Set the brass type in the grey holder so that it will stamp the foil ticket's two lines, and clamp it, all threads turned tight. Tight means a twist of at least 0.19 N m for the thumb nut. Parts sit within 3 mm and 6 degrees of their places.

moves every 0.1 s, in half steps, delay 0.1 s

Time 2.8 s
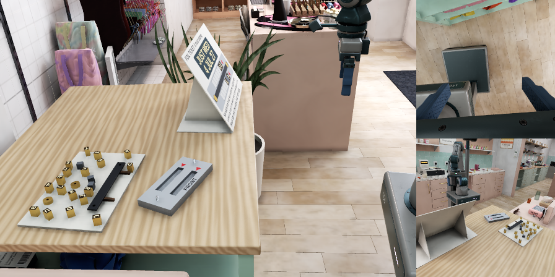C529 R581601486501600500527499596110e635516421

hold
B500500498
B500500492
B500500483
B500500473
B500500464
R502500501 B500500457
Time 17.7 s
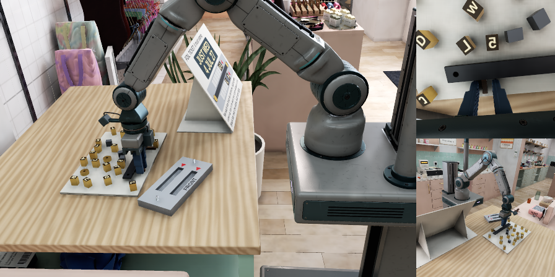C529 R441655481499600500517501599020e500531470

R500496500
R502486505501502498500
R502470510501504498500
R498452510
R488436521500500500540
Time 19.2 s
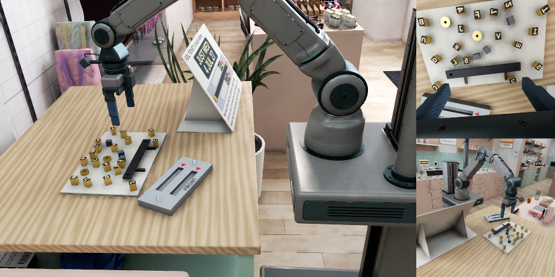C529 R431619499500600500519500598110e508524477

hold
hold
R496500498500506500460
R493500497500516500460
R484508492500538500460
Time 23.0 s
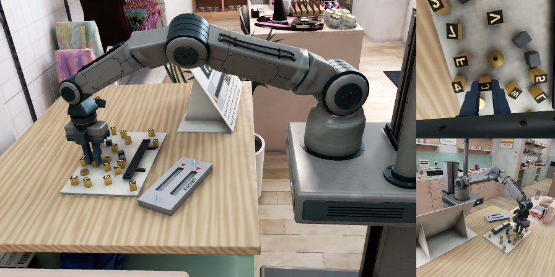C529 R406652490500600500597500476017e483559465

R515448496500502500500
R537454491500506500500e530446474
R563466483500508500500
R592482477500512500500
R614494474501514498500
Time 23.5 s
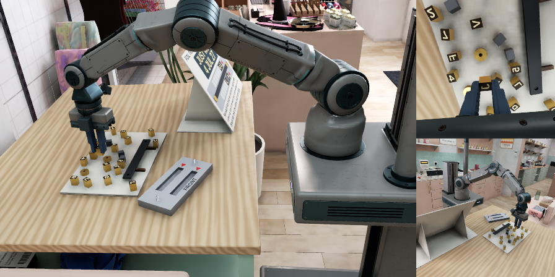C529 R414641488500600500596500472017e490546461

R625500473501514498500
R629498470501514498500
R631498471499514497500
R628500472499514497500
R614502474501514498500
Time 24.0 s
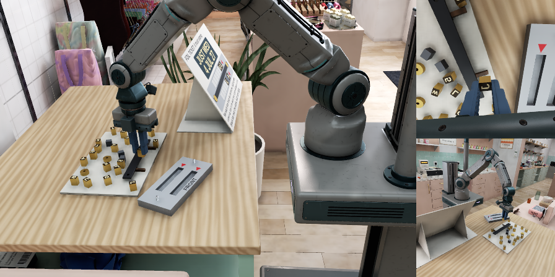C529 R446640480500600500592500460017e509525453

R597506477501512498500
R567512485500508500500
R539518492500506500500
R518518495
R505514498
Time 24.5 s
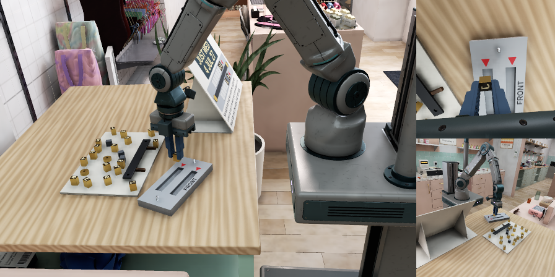C529 R468642475500600500588500452017e520516451

R500508500
hold
hold
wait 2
R497502501
R497504501
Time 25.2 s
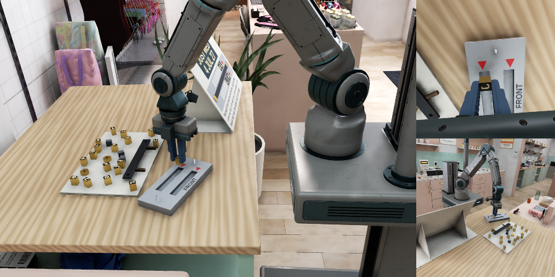C529 R469644475500600500587500451017e519517451

R499508502
R500510500
R500512500
R500512500
R500512500
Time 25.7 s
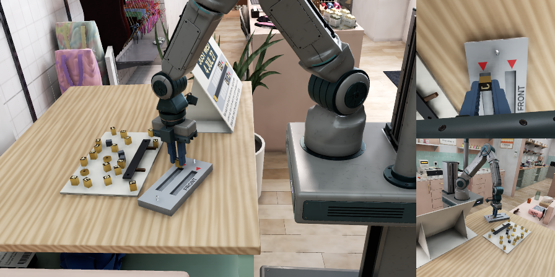C529 R469647475500600500587500451017e518518451

R500510500
R500510500
R500510500
R501510503
R501508503
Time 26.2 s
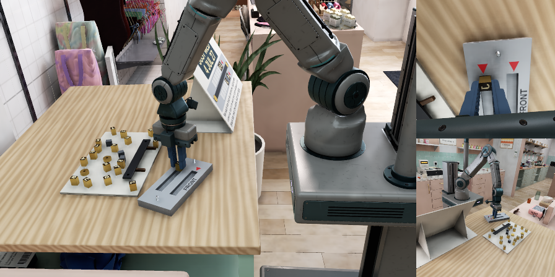C529 R469650475500600500587500451017e515520451

R501506503
hold
hold
hold
R500500500500500500510
R500500500500500500509
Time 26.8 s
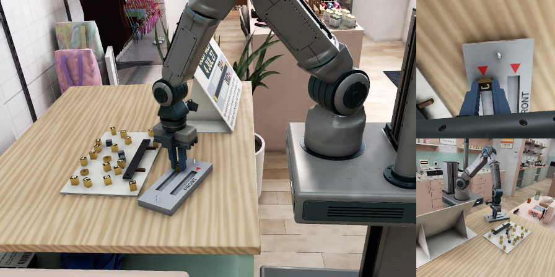C529 R469651475500600500587500451017e514521452

hold
hold
R500494500
R499484502
R497472505500490500500
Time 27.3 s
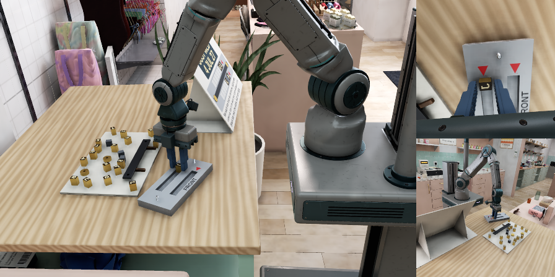C529 R469650475500600500587500451026e515520451

R493464514500476500500
R485470526500454500500
R475482544500430500500
R468494558500414500500
R464498567500408500500
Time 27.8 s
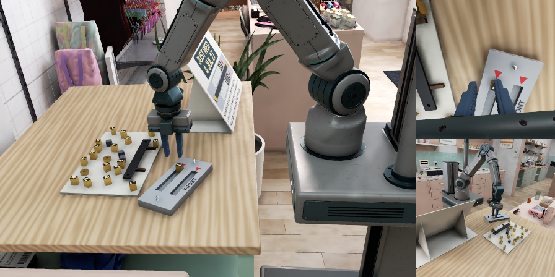C529 R465644482500600500600500490026e517517457

R463500569500404500500
R462500571500404500500
R462500573502404501500
R462500571502404501500
R462500566499406502500
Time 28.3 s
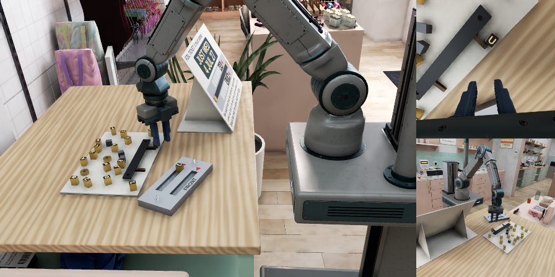C529 R455644501501600500571499571026e511521474

R467502562500408500500
R474506550500422500500
R483512532500444500500
R490514517501466503500
R495514506
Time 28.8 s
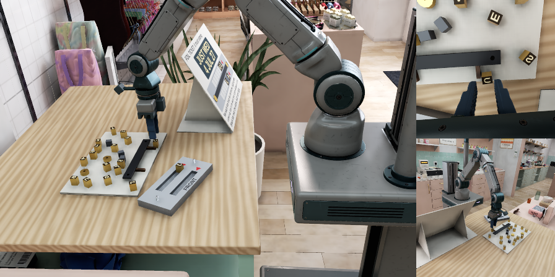C529 R448646514501600500510500600026e508526489

R499510502500496500500
hold
hold
hold
R498506499
R496512498500498500500
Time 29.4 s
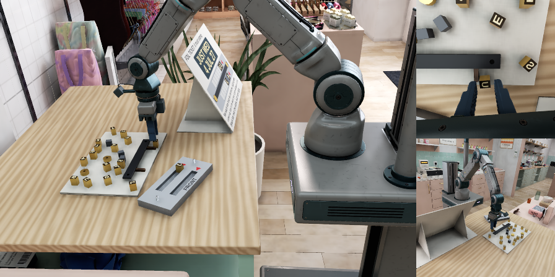C529 R448647514500600500506500600026e507528490

R498518499
R500520500
R500518500
R500512500
R500506500
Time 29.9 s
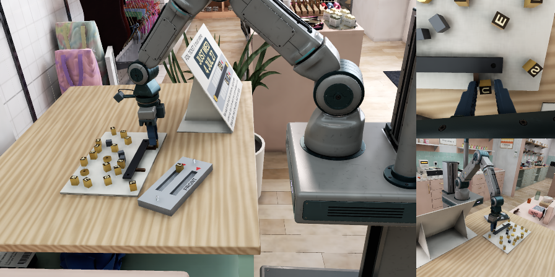C529 R447652514500600500505500600026e505530491

hold
hold
R500500500500500500484
hold
hold
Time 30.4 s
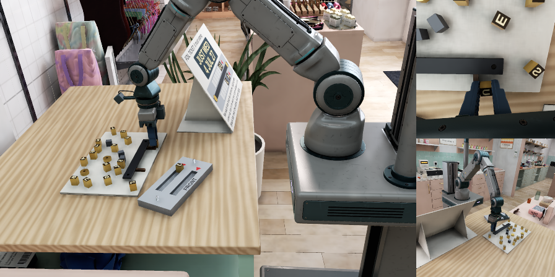C529 R447652514500600500505500600017e504530491

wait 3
R500488500
R501474498
R504458495500496500500
R508448488500488500500
R515452467500472500500
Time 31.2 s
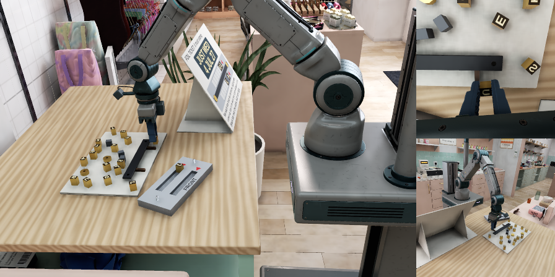C529 R447647514500600500504500600017e507528490

R526464444500454500500
R538482419500440500500
R546494402500432500500
R550500393500426500500
R553500392501426498500
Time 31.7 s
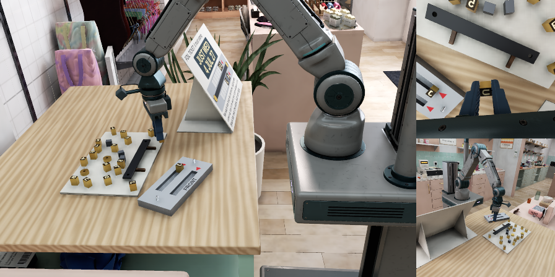C529 R455640497500600500461500592017e516518485

R549502401501430498500
R539504417498438499500
R527510442498454499500
R517516468500470500500
R507518486500486500500
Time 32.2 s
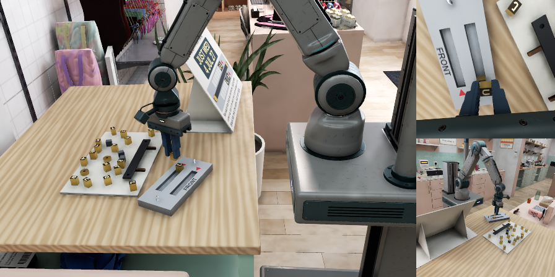C529 R466641474500600500416500554017e522514478

R502516496
R500508500
hold
hold
R498502499
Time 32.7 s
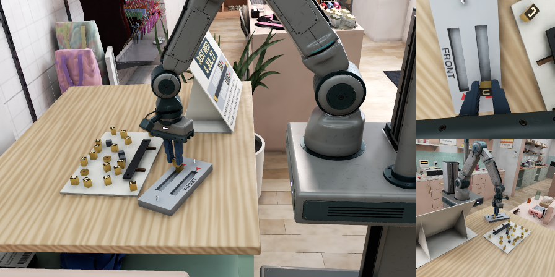C529 R467644472500600500413500549017e520515478

R498504499
R499506497
R498510499
R500512500
R500510500
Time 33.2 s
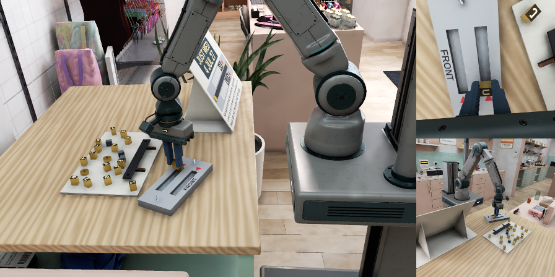C529 R467646471500600500413500549017e519516478

R502510501
R500510500
R500512500
R500512500
R502512501
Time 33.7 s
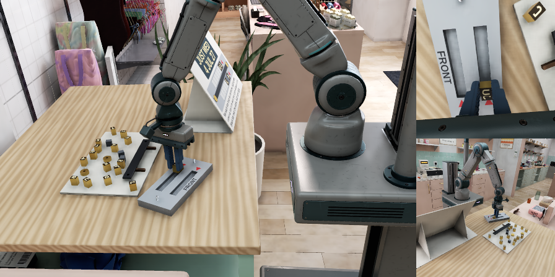C529 R467649471500600500413500549017e517517478

R501510503
R501506503
R499504502
R499504502
hold
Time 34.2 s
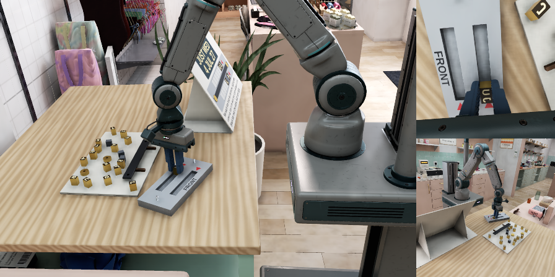C529 R467651471500600500413500549017e515518478

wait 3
R500500500500500500510
R500500500500500500509
hold
hold
R499494502
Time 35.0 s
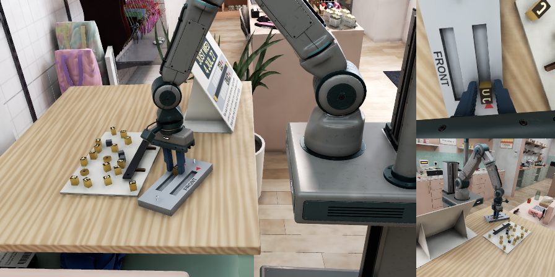C529 R467651472500600500413500549026e515518478

R499484502
R497474507
R490466517500504500500
R476468537500508500500
R461482559500510500500
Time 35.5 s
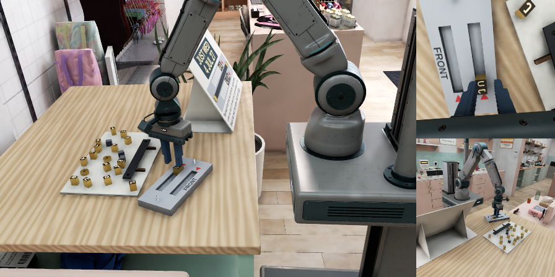C529 R465645474500600500414500551026e518516479

R451494581500514500500e481518531
R445498598500516500500e476526537
R446498605500516500500e474528545
R451500609500516500500e474532550
R454500611500516500500
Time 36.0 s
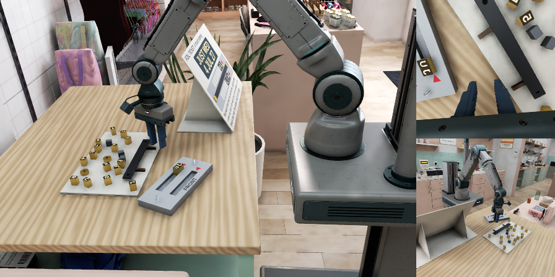C529 R452644498501600500421500562026e514521488

R461500612500516500500
R468500606500516500500
R474502598501514503500
R480506579501512503500
R488512554500510500500
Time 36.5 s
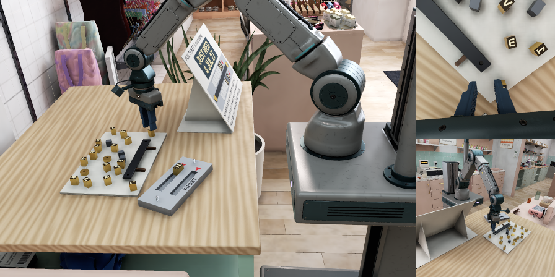C529 R443644526500600500431500572026e509530502

R494516531500506500500
R497514512
R498508504
R500504500
hold
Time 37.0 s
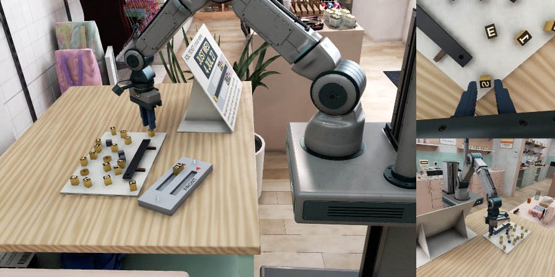C529 R442647532500600500433500575026e507535506

hold
hold
R498504499
R499510497500498500500
R499518497
R498522499500498500500
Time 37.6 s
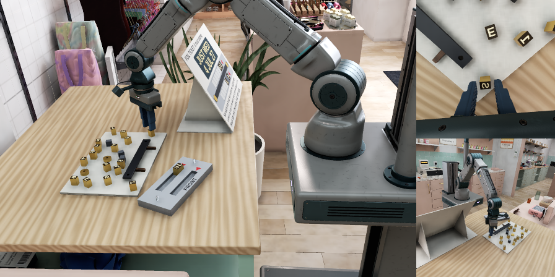C529 R442648532500600500433500574026e506535506

R500520500
R500512500
R500506500
hold
hold
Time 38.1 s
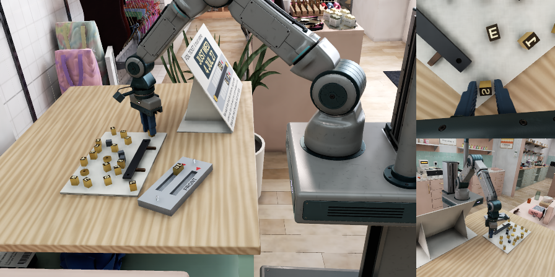C529 R442652532500600500432500574026e505537507

R502500501500500500484
hold
R500500500
hold
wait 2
R500488500
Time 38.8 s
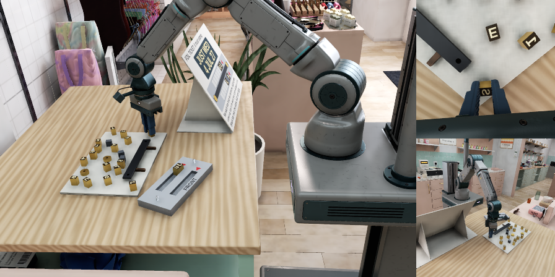C529 R442653532500600500432500574017e505537507

R501472498
R503452493500498500500
R507438486
R515436463500494500500
R523440438500490500500
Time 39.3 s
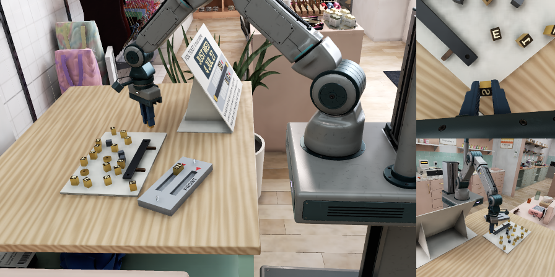C529 R443642529500600500432500573017e509532505

R534456410501486498500
R539474393501484498500
R545490382500484500500
R547496381498484499500
R548498379498484499500
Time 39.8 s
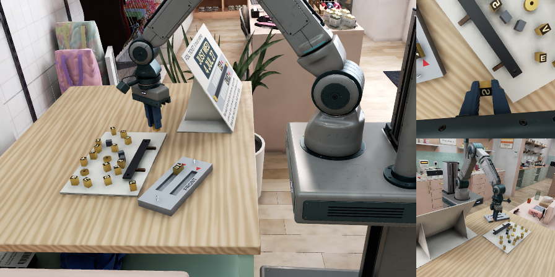C529 R452634503500600500422499563017e518519492

R545502380500484500500
R542514387500484500500
R537526398499486497500
R529536423499488497500
R520540448500492500500
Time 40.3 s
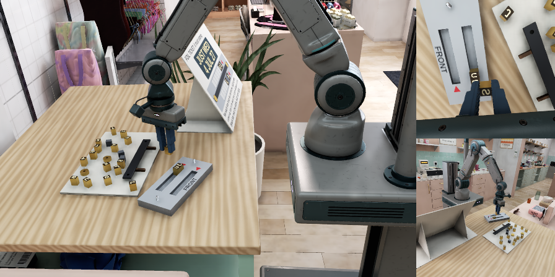C529 R463637473500600500414500551017e523513480

R510534474
R504524491500498500500
R501512498
R500504500
hold
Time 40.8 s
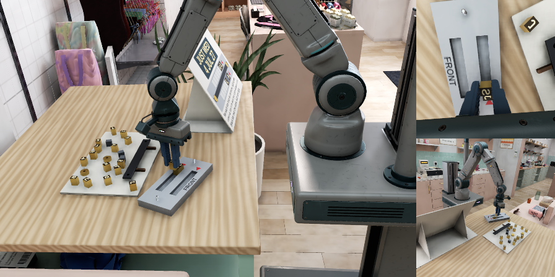C529 R465644468500600500413500549017e519516477

hold
R499500502
R500504500
R500508500
R500510500
R500510500
R500510500
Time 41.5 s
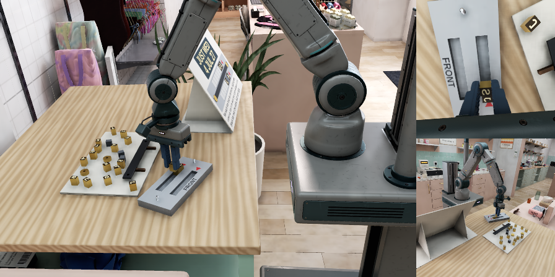C529 R465646468500600500413500549017e518516477

R500512500
R502512501
R502512501
R500510500
R499510502
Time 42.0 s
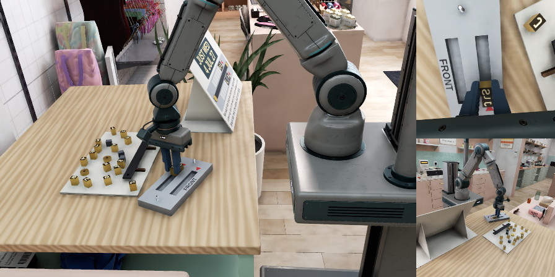C529 R465649468500600500413500549017e515518477

R499510502
R501508503
R501506503
hold
hold
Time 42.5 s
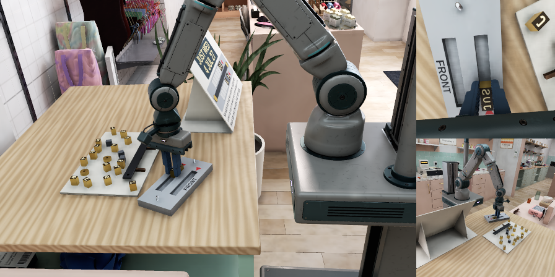C529 R465651469500600500413500549017e514519477

hold
R499500502500500500510
R499500502500500500509
hold
hold
R501494498
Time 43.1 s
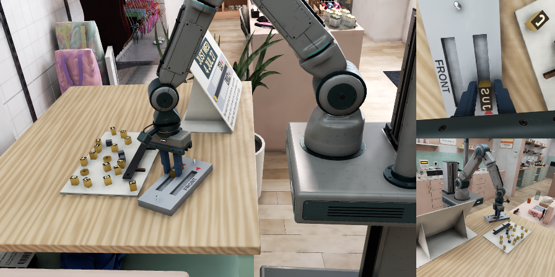C529 R465651469500600500413500549026e514519477

R500482500
R497472507500502500500
R487466518500506500500
R472470536500512500500
R456482557500516500500
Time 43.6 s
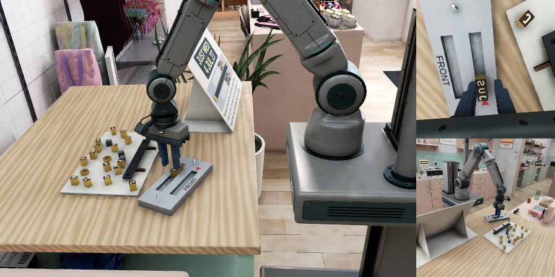C529 R463645471500600500414500551026e517517478

R444494573500520500500
R433498586500522500500
R429500590500522500500
R427500594500524500500
R427500594500524500500
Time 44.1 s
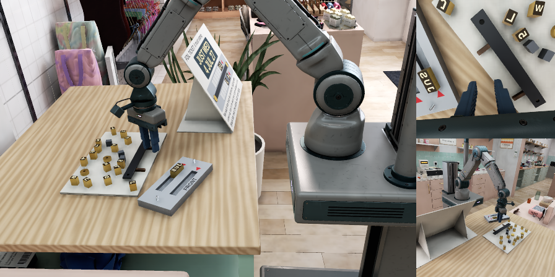C529 R447644493501600500426501567026e511523487

R427500594499522502500
R428500592499522502500
R428500592502522501500
R428500592502522501500
R428500592500524500500
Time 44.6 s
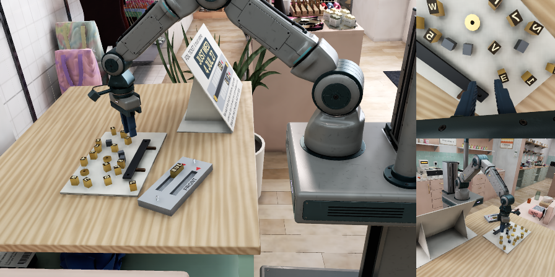C529 R428644518501600500441500581026e501537497

R432500588499524502500
R438502579501522503500
R451506563502518501500
R465512541502512501500
R480516524501508503500
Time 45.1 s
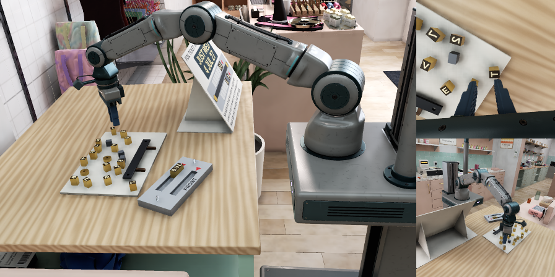C529 R412645538501600500458501591026e491559506

R492514512
R498510504
R500504500500500500500
hold
hold
hold
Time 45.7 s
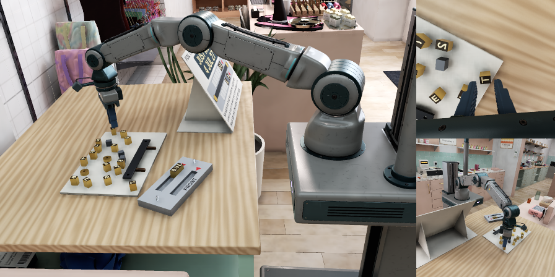C529 R411647540500600500460500592026e489565508

R498504499500498500500
R497510501500496500500
R499518502500496500500
R500520500
R501518498
R500514500
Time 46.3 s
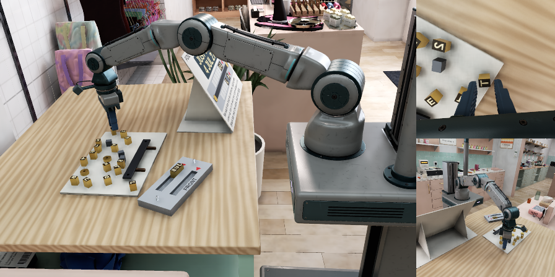C529 R410651540500600500458500591026e489567508

hold
hold
R500498500500500500484
R501500498
hold
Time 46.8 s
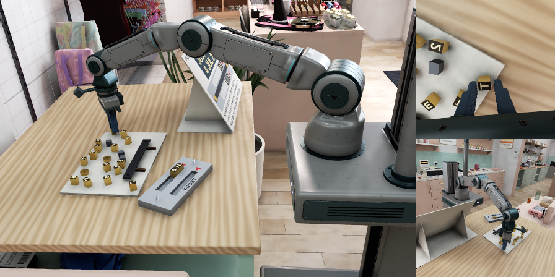C529 R410652540500600500458500591024e488568508

hold
R500502500
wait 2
R500488500
R500474500
R504456495500506500500
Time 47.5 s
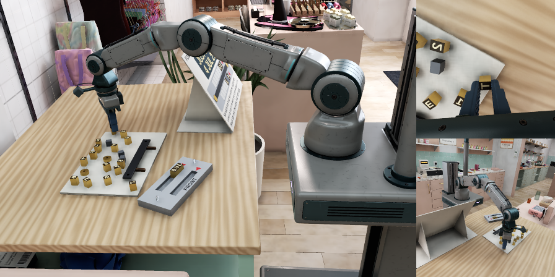C529 R410651540500600500458500591017e489568508

R510448487500516500500
R522452468500536500500
R537464449500558500500
R554480424501578498500
R567492405501590498500
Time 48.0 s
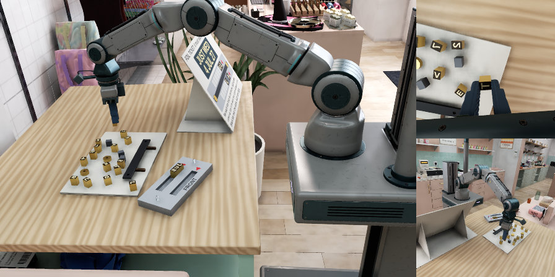C529 R416640532500600500490500600017e493553503

R573500395498594499500e535412412
R578500395498596499500
R579500393499596497500
R577500393499596497500
R577500393499596497500
